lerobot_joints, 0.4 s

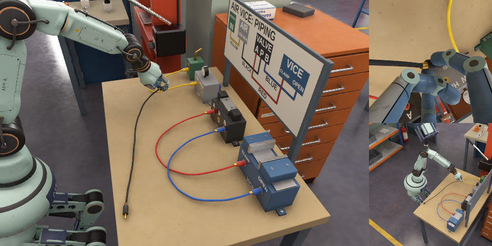R joints -16 6 107 10 26 -23, 516 178 89, 43 26 -87, 75 44 50, 21, tips 0 28 102, 12 2 142, -14 3 143. Torso joints 106. Base. Camera 342 -771 711, 22 73 -64, 96 -28 1
{"j1.pos": -16.2, "j2.pos": 6.0, "j3.pos": 107.2, "j4.pos": 10.1, "j5.pos": 26.3, "j6.pos": -23.5, "grip.pos": 14, "thumb_x.pos": 0.0, "thumb_y.pos": 28.3, "thumb_z.pos": 102.3, "index_x.pos": 11.9, "index_y.pos": 2.3, "index_z.pos": 142.3, "middle_x.pos": -14.1, "middle_y.pos": 2.7, "middle_z.pos": 142.8, "t1.pos": 106.5, "forward.pos": 0.0, "left.pos": 0.0, "turn_left.pos": 0.0}

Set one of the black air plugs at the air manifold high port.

{"j1.pos": -17.7, "j2.pos": 15.3, "j3.pos": 94.6, "j4.pos": -20.3, "j5.pos": 25.6, "j6.pos": 23.8, "grip.pos": 4, "thumb_x.pos": 0.0, "thumb_y.pos": 28.2, "thumb_z.pos": 102.3, "index_x.pos": -2.3, "index_y.pos": 0.5, "index_z.pos": 135.1, "middle_x.pos": 1.0, "middle_y.pos": -0.3, "middle_z.pos": 135.5, "t1.pos": 106.5, "forward.pos": 0.0, "left.pos": 0.0, "turn_left.pos": 0.0}
